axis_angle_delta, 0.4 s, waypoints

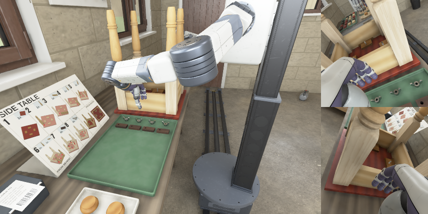R 478 -277 964, -12 7 -99, 17 98 5, 60, tips 15 9 124, 21 84 125, 4 85 126, -13 85 122, -28 87 109. L 415 350 935, -15 -19 -97, -26 96 -14, 60, tips 15 -9 124, 21 -84 126, 4 -85 126, -13 -85 122, -27 -87 110. Base. Camera 24 951 1284, 39 -79 -47, -90 -42 -3

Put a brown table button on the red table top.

right position: -0.1 0.1 0.1; rotation: -0.96 -0.25 0.10 0.1; gripper: 6.0; thumb: 0.0 0.0 0.0; index: 0.0 0.0 0.0; middle: 0.0 0.0 0.0; ring: 0.0 0.1 0.0; little: 0.0 0.0 0.0
left position: -0.1 0.1 0.1; gripper: 6.1; thumb: 0.0 0.0 0.0; index: 0.0 0.0 0.0; middle: 0.0 0.0 0.0; ring: 0.0 0.0 0.0
base: -1.8 9.1 -13.4
